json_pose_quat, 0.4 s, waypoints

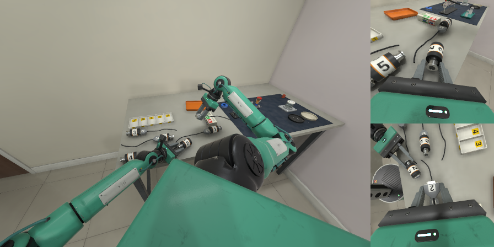R 263 -632 945, 39 31 -87, 61 -79 -1, 39. L 312 -463 824, -27 -86 -43, -93 34 -11, 35. Camera 90 -81 1373, 33 -69 -65, -90 -43 0
{"right": {"position": [0.263, -0.632, 0.945], "rotation": [0.086, -0.914, -0.312, -0.245], "gripper": 0.039}, "left": {"position": [0.312, -0.463, 0.824], "rotation": [0.412, 0.460, -0.708, 0.342], "gripper": 0.035}}

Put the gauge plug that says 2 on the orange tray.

{"right": {"position": [0.306, -0.721, 0.943], "rotation": [0.062, -0.938, -0.232, -0.252], "gripper": 0.000}, "left": {"position": [0.311, -0.463, 0.824], "rotation": [0.413, 0.460, -0.708, 0.342], "gripper": 0.046}}
